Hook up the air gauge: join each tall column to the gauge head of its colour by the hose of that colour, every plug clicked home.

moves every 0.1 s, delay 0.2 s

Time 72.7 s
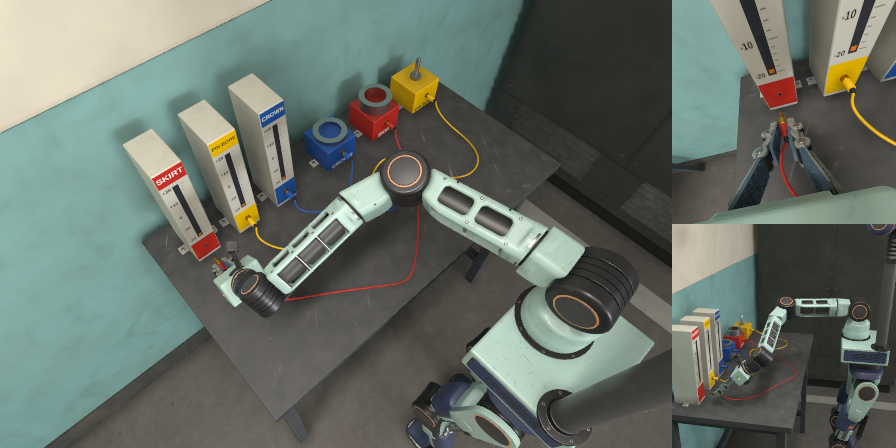C558 R429749376453568556576499565013e532670381

R494500509
R491501513499501500500
R490501514
R490500513499500500500
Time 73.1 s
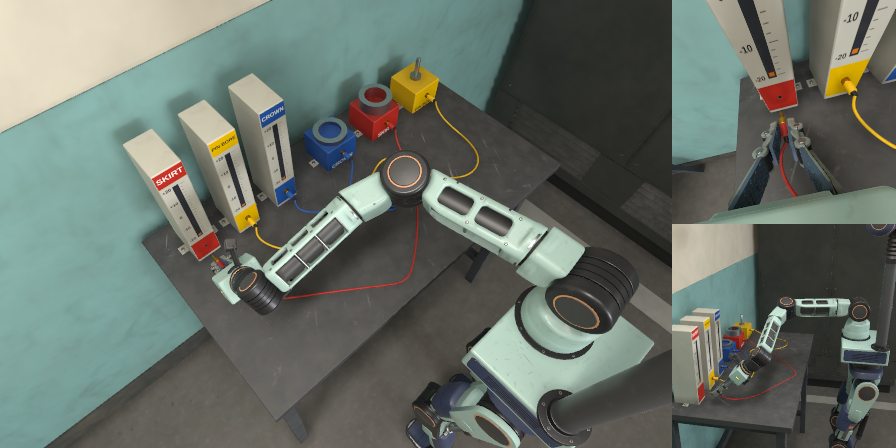C558 R428749378453568556576499565013e531671381

R491500511
R493500509
R493500508
R492499511501501501500
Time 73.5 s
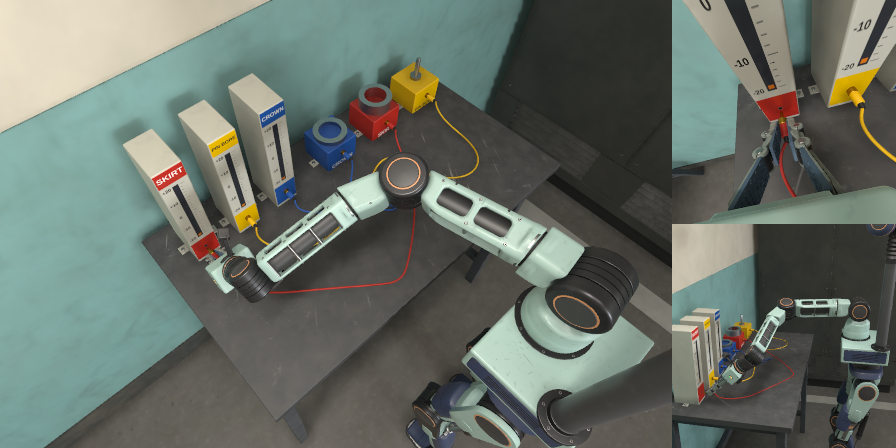C558 R424749384453569555576500565013e531672380

R491499514502501501500
R490498519503501502500e498507498
R490497520
R489497522503501503500
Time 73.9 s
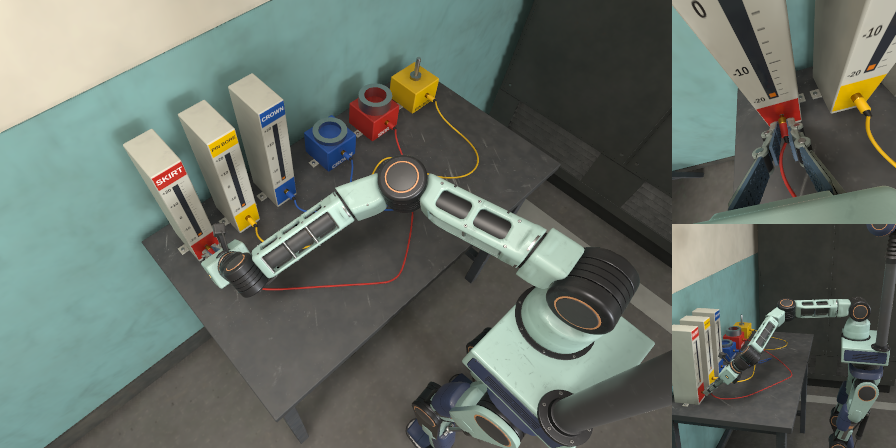C558 R421750386454569556577499564013e530673379

R488497523
R490498520504501503500
R491498519
R494499513502500502500
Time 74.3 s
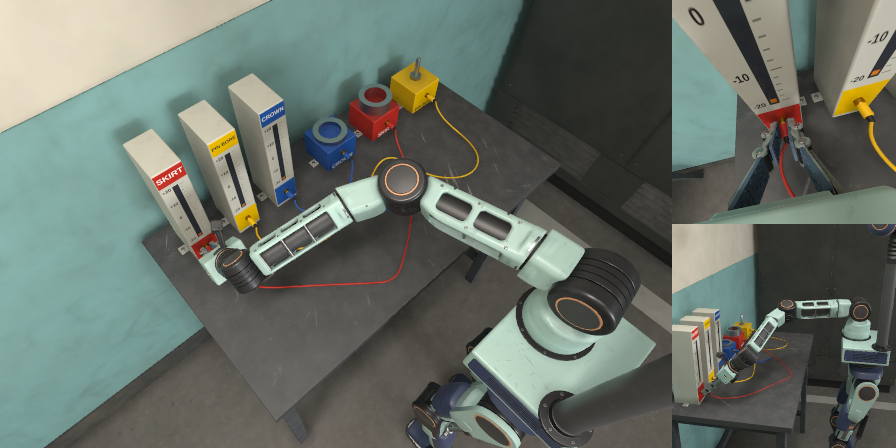C558 R420749387454569556577500564013e530674379

R497499506501500501500
R499499501500500501500
R501500498500499500500
R501500498
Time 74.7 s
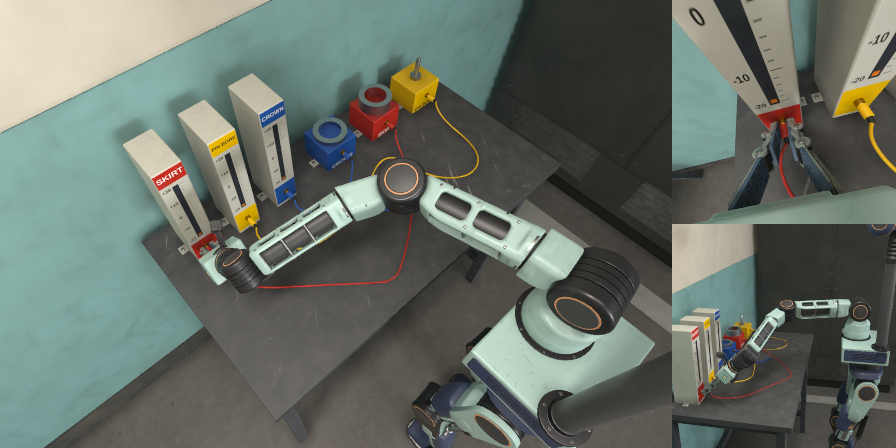C558 R420749387454569555577499564013e530673379

hold
hold
R501500498500500500527
hold
hold
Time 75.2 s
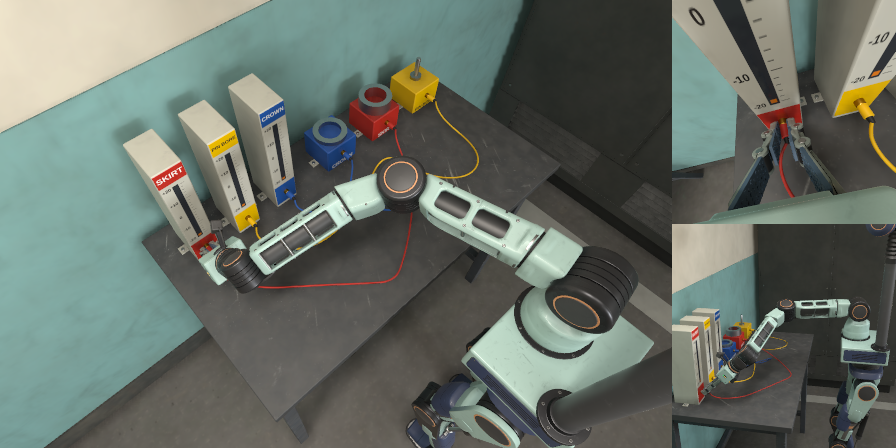C558 R420749387454569555576500564013e530673379

hold
hold
hold
R501499499
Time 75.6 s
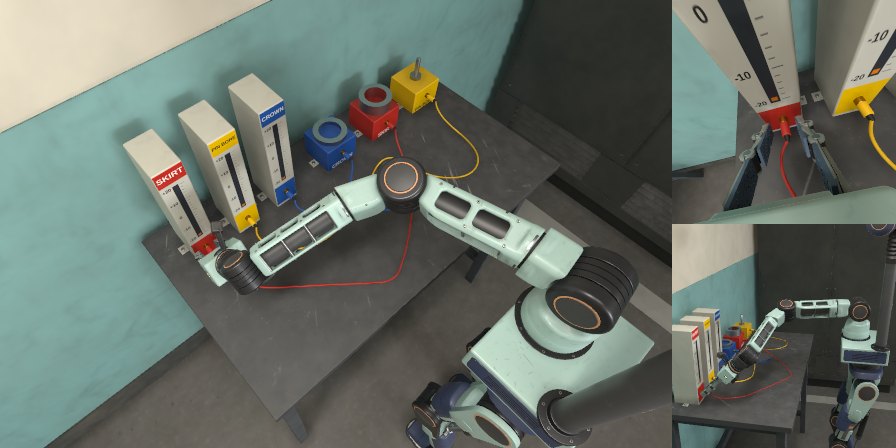C558 R420749387454569555576500565040e530673379

R502496498
R504489495
R508481491
R512474487
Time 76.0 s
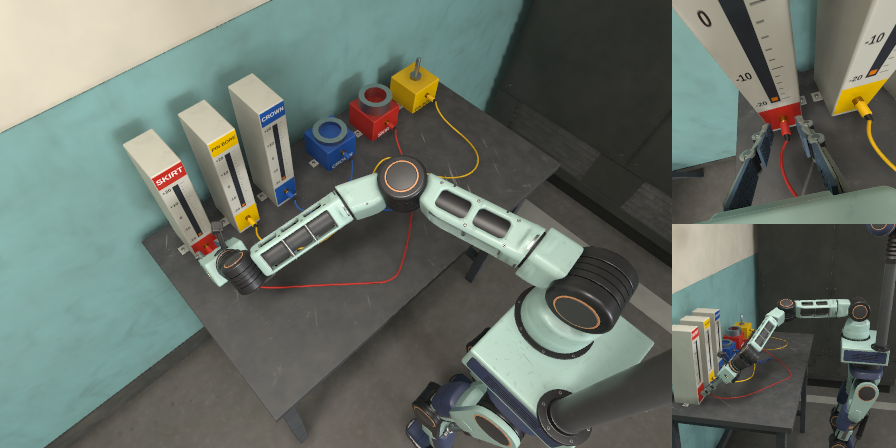C558 R421747386454569555576500565040e531671380

R515470483
R518469479
R521468477e507479505
R522470476e506483504
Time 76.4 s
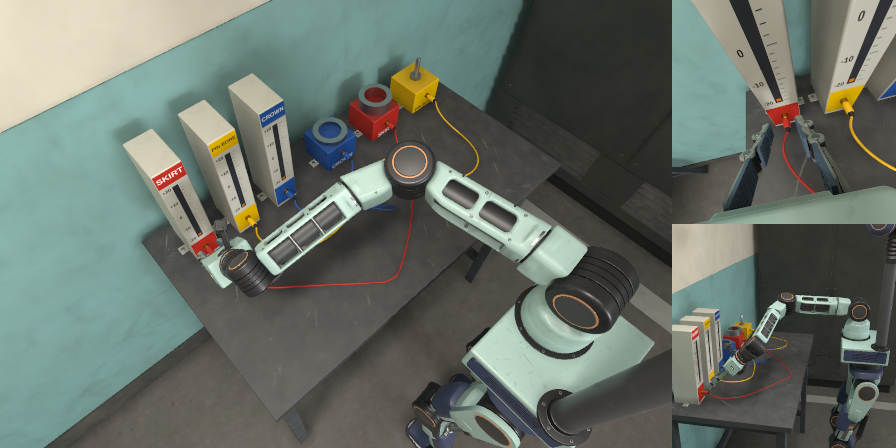C558 R428735378453569555576500565040e533662383

R520474477
R515481483
R509489490
R504495496
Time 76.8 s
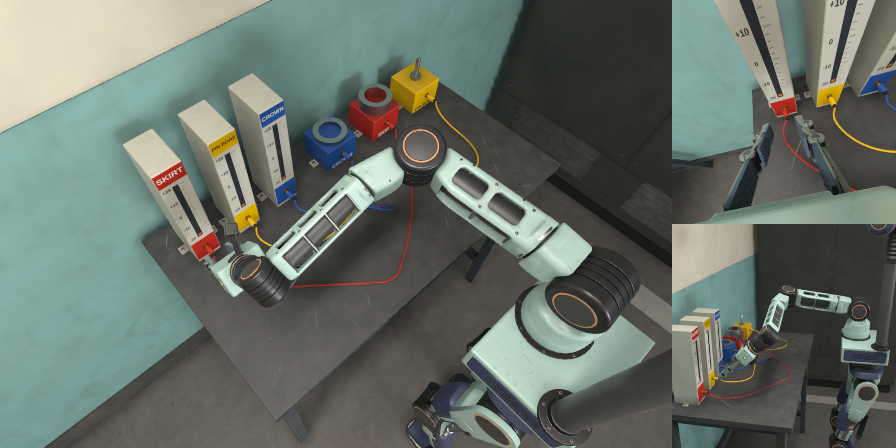C558 R436723369453569555576500565040e536655384

R501499498
hold
hold
hold
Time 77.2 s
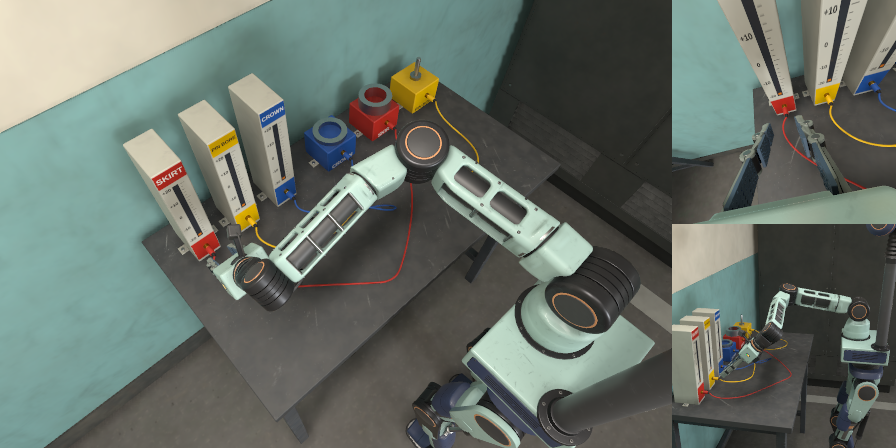C558 R437722368454569555576500565040e536654384

hold
hold
hold
hold
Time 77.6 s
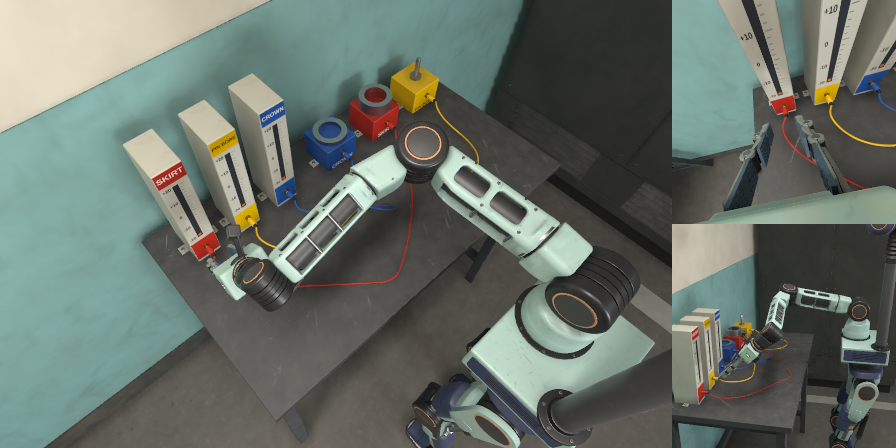C558 R437722368454569555576500565040e536654383

hold
hold
hold
hold
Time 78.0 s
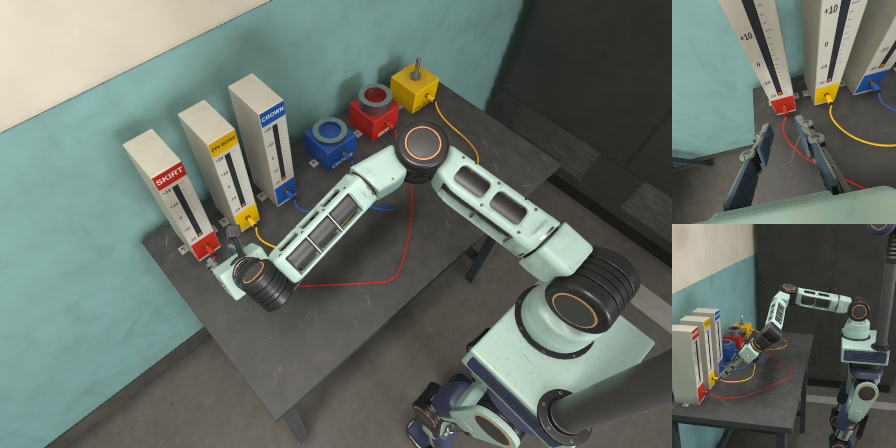C558 R437722368454569555576500565040e536654383

done
